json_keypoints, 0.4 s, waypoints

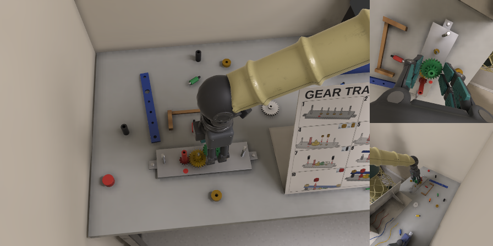R 674 73 84, 0 -1 -100, -99 14 0, 49. Camera 392 236 829, 44 -14 -89, -34 -94 -2
{"arm": {"points": [674.4, 73.3, 204.5, 708.4, 67.8, 84.5, 640.1, 77.4, 84.5]}}

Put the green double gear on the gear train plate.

{"arm": {"points": [674.5, 72.9, 195.2, 704.1, 68.1, 75.3, 645.1, 76.4, 75.2]}}
